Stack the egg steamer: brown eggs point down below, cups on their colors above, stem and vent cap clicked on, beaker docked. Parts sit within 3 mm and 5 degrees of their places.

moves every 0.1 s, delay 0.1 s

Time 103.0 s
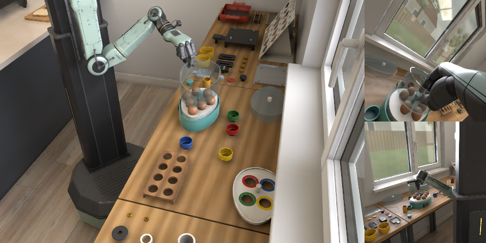C540 R505690580527590466555457429002t519545648i531565650m508567649r486551568e400690585

hold
hold
hold
R501501500498502500500
R503503501497503501500
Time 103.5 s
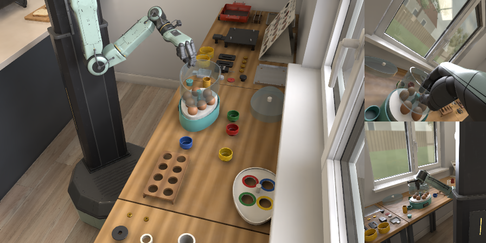C540 R505690580526590466555457428002t519545648i531565650m508567649r486551568e401690585

R502506501
R500510500
R499515500
R499517500
R500517500
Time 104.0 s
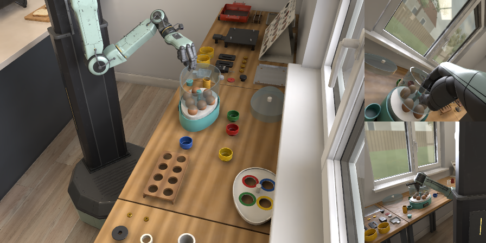C540 R506696580525590464554456428002t519545648i531565650m508567649r486551568e400690585

R500516500
R500512501
R500508501
hold
hold
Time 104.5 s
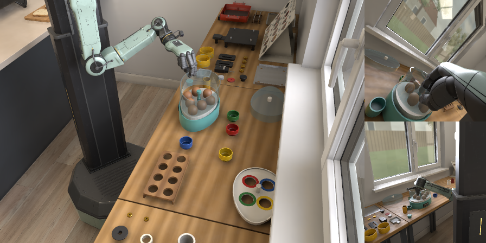C540 R506703580525590464554456428002t519545648i531565650m508567649r486551568e398690584

hold
hold
hold
R499504499
R499508499499501499500
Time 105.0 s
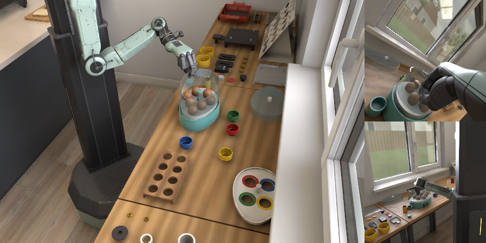C540 R506703580525590464554456428002t519545648i531565650m508567649r486551568e398689583

R499507500
R499505501
R500505501
R500504501
R500503500
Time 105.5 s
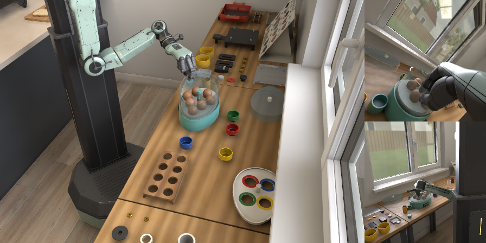C540 R506707580525590463553456428002t519545648i531565650m508567649r486551568e397689583

R500503499
R500504499498500499500
R499506501497500498500
R498506502497500498500
R498506502498500498500t503517494i498491497m499491496r500501500
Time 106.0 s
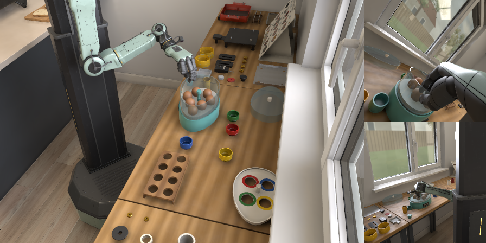C540 R506710580526588461552453429002t519545648i531565650m508567649r486551568e396689582

R499504501t501506498i499497499m500497499
Rt500499500i500501500m500501500r500499500
R500501500499500500500r500499500
Rt500499500
Ri500501500m500501500
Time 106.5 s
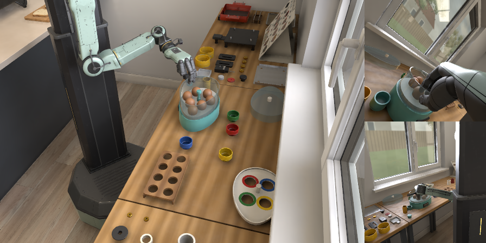C540 R505711581528587460552451430006t519543648i531567650m508569650r486550568e396689582

Rt500497500i500503500m500503500
Rt500493500i500509499m500507499r500499503
Rt501491501i500508500m500506500r500499506
Rt501496500i500505500r500498507
Rr500499507
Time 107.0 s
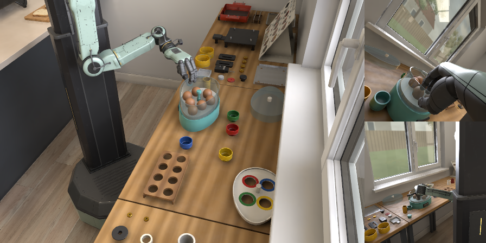C540 R505711581528587460552451430021t520535649i531576650m508575650r486549573e396689582

R500498500r500500506
R500489500t500501500r500500504
R500479500
R500475500
R500477500
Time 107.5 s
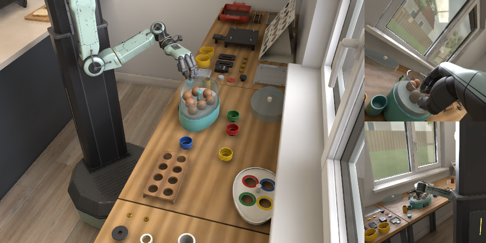C540 R505703581528587460552451430020t520537648i531576650m508576650r487548579e397689583

R500486500
hold
hold
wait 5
Rt499498501i500502501
Rt499488503i499514503m499491493
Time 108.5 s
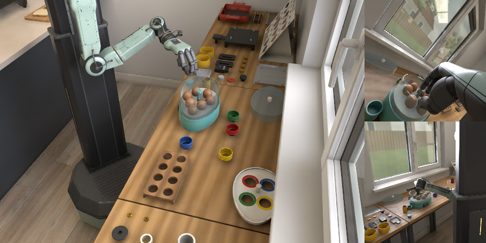C540 R505700581528587460552451430021t520536649i531576650m508576650r487548579e398689583

Rt499471503i495532503m499478472
Rt500460499i491540498m500478453
Rt501464496i492532495m501492456
Ri494517495m501498474
Rm500498491
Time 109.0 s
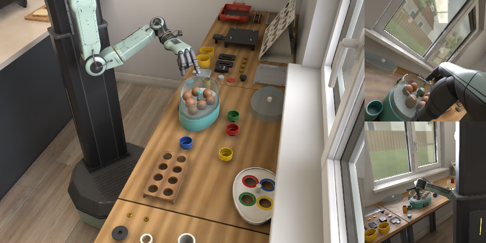C540 R505700581528587460552451430080t519490648i521624649m508553595r487548579e398689583

Rm500499494
Rm500501496
hold
hold
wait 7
R505487488502500500500t500507501i500498500
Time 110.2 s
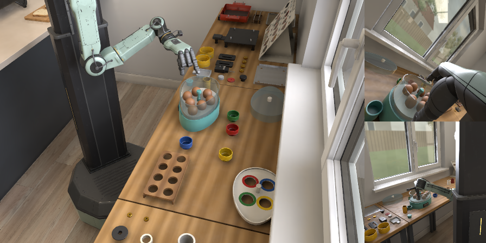C540 R505700581528587460552451430080t520487647i520621650m508552590r487548579e398689583

R510475475503501500500t500511501i500495500
R514476464505502499500t500512501i500493500
R518482457506503499500t500511500i500495498
R519486453506503499500t500510500
R519489451506503498500t500511500i500496499
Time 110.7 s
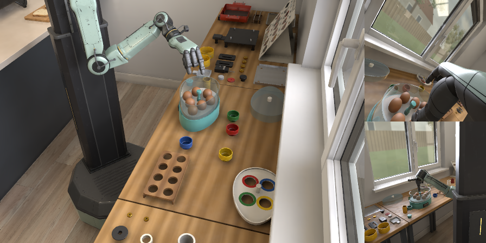C540 R514689561526591468549459423057t520504649i520609650m508552590r487548579e405690586

R519490450505504498500t500511500i500493500
R520492448506504498500t500511500i500491500
R522494446507504498500t500510500i500490500
R523495442507504497500t500510500i500490500
R523497440507505497500t500509500i500489500
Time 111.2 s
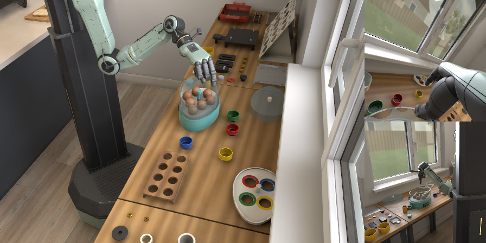C540 R526686532527594479542468415034t520521649i520596650m508552590r487548579e422688582

R523498439507505497500t500509500i500489500
R523499439507505496500t500508500i500489500
R523500439507505496500t500501500i500498500
R524501440507505496500t501509498i501490498m500500497r500500498
R524503440507506496500t500501500i500498500m500500501r500500501
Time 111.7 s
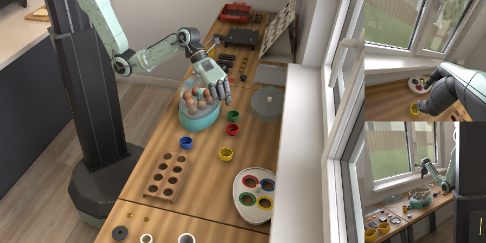C540 R539685499531594490533479408018t520531648i521583650m508552589r487548579e441680566

R523505441507506496500t500503499i500497499m500500501r500500501
R519505450505505496500t500511498i501489498m500500498r500501498
R514504462504504496500t499499501i499500501m500501500r500501500
R507503479t500504499i500496499m500500499r500500499
R502501494500501499500t499493501i499506501m500500502r500499502
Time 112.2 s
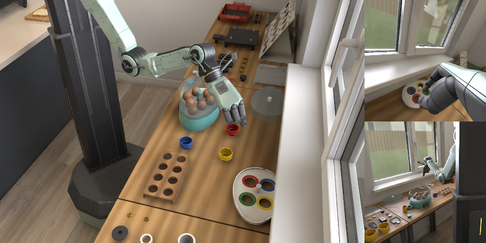C540 R548688475536593497525488404009t520537648i521577649m508553588r487549579e451671552

Rt500495501
Rr500500501
hold
hold
R500501500
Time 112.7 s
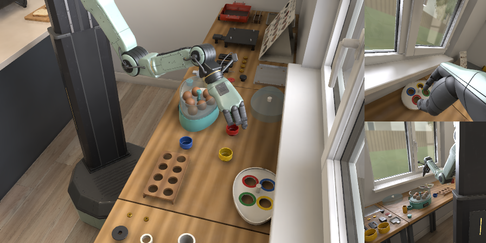C540 R549688476536593497524487404016t519532649i520580650m508553590r487548580e451671552

R500505500e501505500
R500513500e501513500
R500519500e500519500
R500524500e500521500
R500525500e499521501
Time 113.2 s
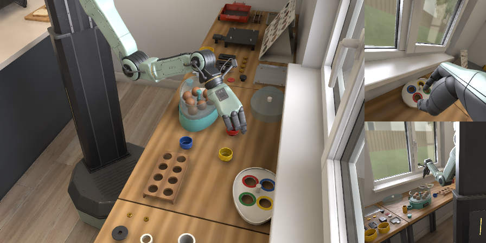C540 R549696476536593497524487404016t519532649i520580650m508553590r487548580e451678552

R500522500e500520500
R500519500e501519500
R500518500e500519500
R500519500e500519500
R500519500e500519500
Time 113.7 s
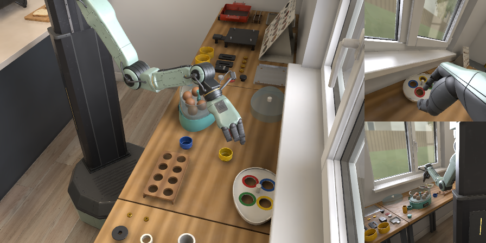C540 R549708476536593497524487404016t519532649i520580650m508553590r487548580e451689552

R500518500e500519500
R500518500e501519500
R500519500e500519500
R500518500e501519500
R500516500e501519499
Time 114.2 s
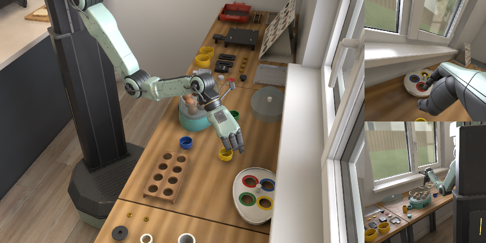C540 R549719476536593497524487404016t519532649i520580650m508553590r487548580e451700552

R500511500e502517499
hold
R499501500
hold
hold
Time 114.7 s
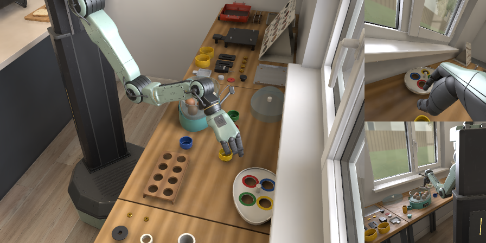C540 R549721476536593496524487404016t519532649i520580650m508553590r487548580e451705552

hold
R506498485502502499500
R513495468504503498500
R516493457505504497500
R518493453506505496500
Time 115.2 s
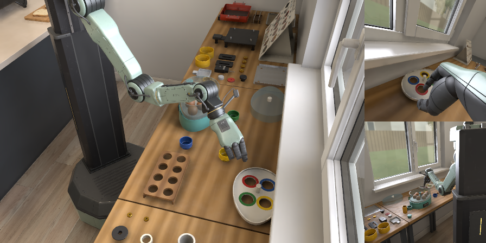C540 R553720464538592500520491402016t519532649i520580650m508553590r487548580e457697543

R516494457505504496500
R513497464504504497500
R512500468503504497500
R511505471503503497500
R509515478502502498500
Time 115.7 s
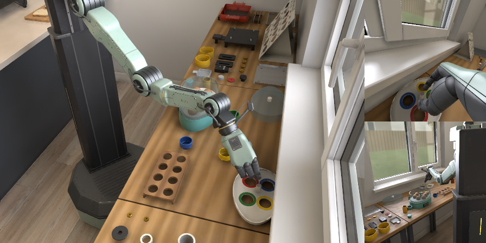C540 R562719444544590506513500401016t519532649i520580650m508553590r487548580e465678528

R505516487501502498500
R501509495
hold
R500500501
hold
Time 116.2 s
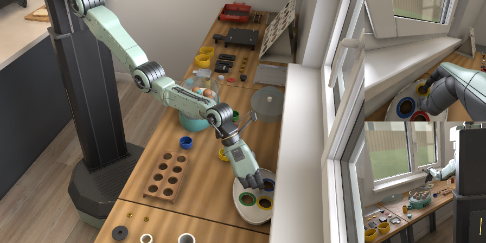C540 R563723441545589506512501401016t519532649i520580650m508553590r487548580e467673526

hold
hold
hold
R500507500
R500514500
R500516500
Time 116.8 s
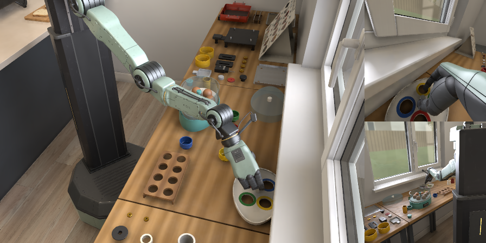C540 R563727441545589506512501401016t519532649i520580650m508553590r487548580e467673526

R500515500499500500500t500504500
R499510500t500507500i500497501
R499505501t500507500
R500502500t500506500i501495500
Rt500505500i501493500
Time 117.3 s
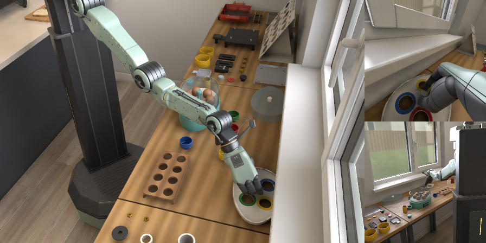C540 R563731441545589505512500401007t520539649i521577651m508552590r487548580e467673526

Rt500505500i501493500
Rt500505500i501494500
Rt500503499i500496499
Rt501510496i502489496m500500498r500500498
Rt502516494i503483494m500499496r500500496
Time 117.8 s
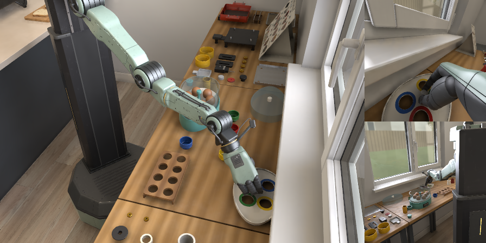C540 R563731441545589505512500401001t520542649i521571650m508553589r486549579e467673526

Rt502518493i503482493
Ri502483494m500500496r500500496
Rt502517494m500500496r500500497
R499498501m500500496r500500497
R498488505m500500496r500501497
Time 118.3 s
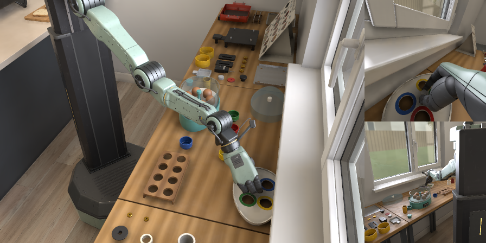C540 R563731441545589505512500401000t519543648i521570650m508552582r487549573e467674526

R496478510
R494476517m500500496r500501497
R491480523
R490482525m500501497r500501497
R490483526
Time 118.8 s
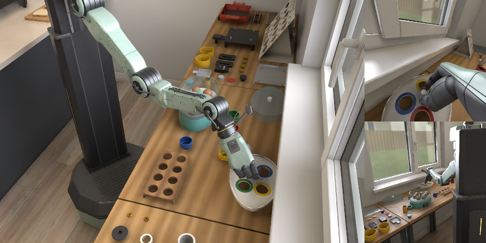C540 R559720451545589504511499401000t519543648i521570650m508553577r486550569e462686534

R488485531501500501500
R485487537m500501499r500501499
R483489542
R481492549500500500500
R479497554
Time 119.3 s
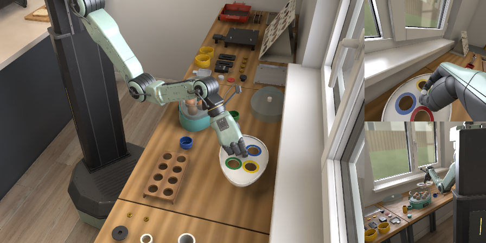C540 R550713472545589504510499401000t519543648i521570650m508554576r486551567e454700547

R477503557
R478507556501500501500
R482511546
R488512533
R494507516
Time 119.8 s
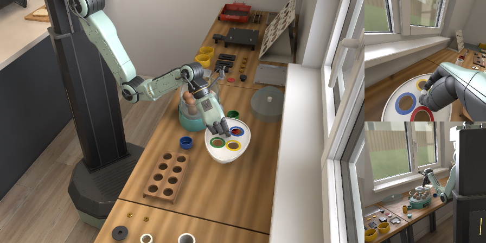C540 R539717498545589504510499400000t519543648i521570650m508554576r486551567e443712563

R498502504
hold
hold
hold
R500496500e500496500
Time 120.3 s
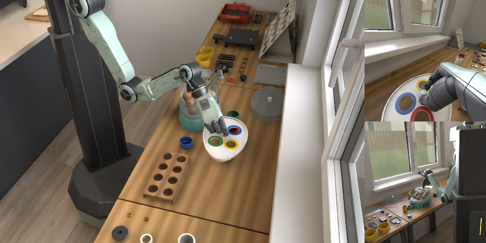C540 R539718499545589504510500401000t519543648i521570650m508554576r486551567e442713563

R500489500e500489500
R500482500e500483500
R500477500e501480500
R500475500e502479499
R500477500e501480500
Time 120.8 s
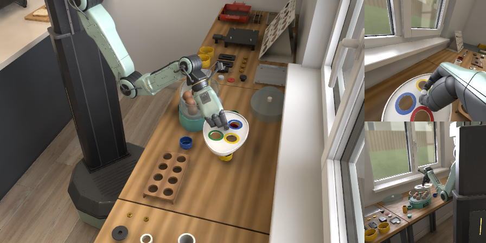C540 R539707499545589504510500401000t519543648i521570650m508554576r486551567e443703563

R500480500e500481500
R500481500e500481500
R500481500e499481500
R499481500e499481501
R499481500t504517495e499481501
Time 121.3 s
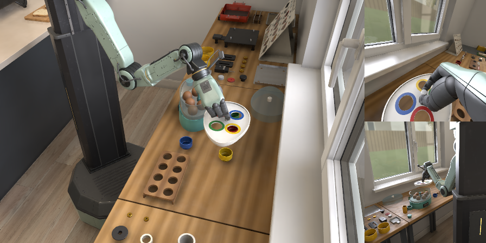C540 R539696499545589504510500401000t519543648i521570650m508554576r486551567e443692563

R500480500e500480500
R500480500e500480500
R500480500e500480501
R500483500e498481501
R500487500e497483502
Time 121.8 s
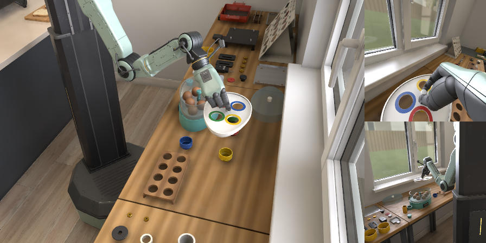C540 R539686499545589504510500401000t520544648i521571650m508554576r486551567e443681563

hold
hold
hold
R500498500
hold
